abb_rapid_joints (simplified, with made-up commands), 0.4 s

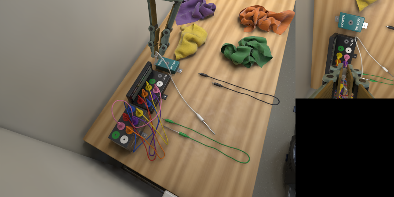R joints -5 56 62 23 59 -102, 1040 204 210, 4 35 -94, -99 -8 -7, 10. Torso joints 183. Base. Camera 825 552 615, 34 -36 -87, -87 -47 -14
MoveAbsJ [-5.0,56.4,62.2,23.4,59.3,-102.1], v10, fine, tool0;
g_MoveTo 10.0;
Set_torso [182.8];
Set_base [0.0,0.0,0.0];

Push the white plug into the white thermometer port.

MoveAbsJ [-3.4,61.3,62.5,29.6,57.2,-103.9], v200, fine, tool0;
g_MoveTo 0.0;
Set_base [0.0,0.1,0.0];
